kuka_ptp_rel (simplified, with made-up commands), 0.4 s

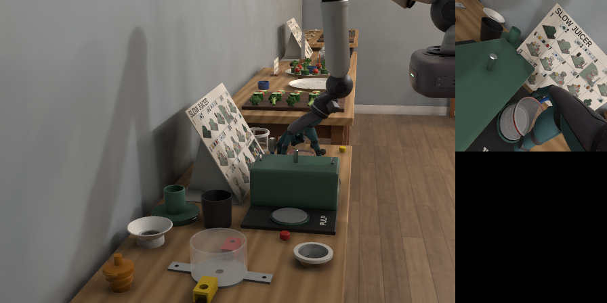R joints 17 67 -4 118 -29 -41 1, 441 -78 94, -3 -1 -100, 99 16 -3, 94, tips 15 -8 124, 24 101 126, 6 101 125, -10 41 58, -22 40 53. Torso joints 840. Base. Camera 275 1449 603, 23 -92 -30, -97 -24 -3

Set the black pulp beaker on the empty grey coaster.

PTP_REL {A1 -0.25, A2 -6.06, A3 0.59, A4 3.28, A5 -0.71, A6 2.75, A7 1.18}
GRIP(93.4)
SET_thumb({thumb_x -0.3, thumb_y 1.7, thumb_z 0.2})
SET_ring({ring_x 0.1, ring_y -0.3, ring_z 3.4})
SET_little({little_x 0.8, little_y -0.8, little_z 4.6})
